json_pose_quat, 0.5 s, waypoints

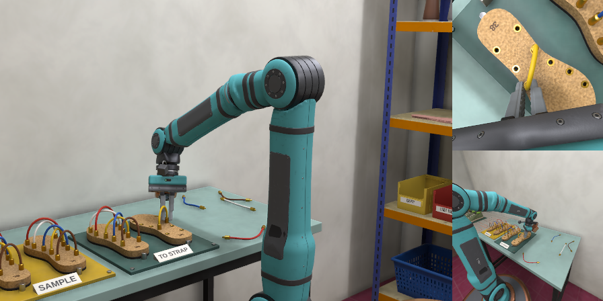R 487 67 52, -26 20 -94, 50 87 5, 10. Camera -980 1003 627, 77 -61 -21, -62 -79 1
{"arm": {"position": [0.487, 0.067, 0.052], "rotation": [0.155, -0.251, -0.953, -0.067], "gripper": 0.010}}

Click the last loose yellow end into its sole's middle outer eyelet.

{"arm": {"position": [0.486, 0.067, 0.054], "gripper": 0.024}}
